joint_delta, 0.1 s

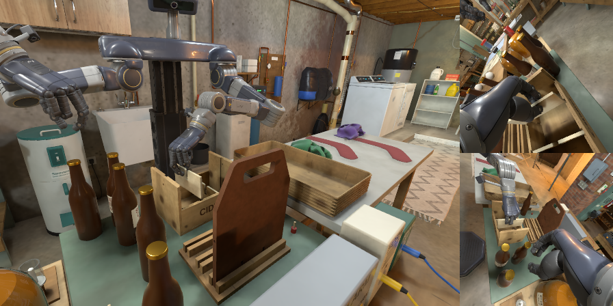R joints 75 87 -58 73 114 -104 -44, 430 -392 333, -14 10 -98, 57 82 0, 20, tips 15 29 125, 24 65 126, 6 64 125, -10 40 66, -22 39 59. L joints 11 65 -80 94 61 -62 0, 409 -130 146, 8 -2 -100, -20 98 -3, 1, tips 15 -39 124, 24 -55 125, 6 -55 125, -10 -43 56, -22 -42 51. Torso joints 591. Base. Camera 1034 -359 463, -78 51 -36, 53 85 3

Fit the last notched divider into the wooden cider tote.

R500500500501500500500500t500499500i500500500r500500500l500500500 L504494495508490504506499t501484494i498508497m499507497r500501500l501500501 B500500500
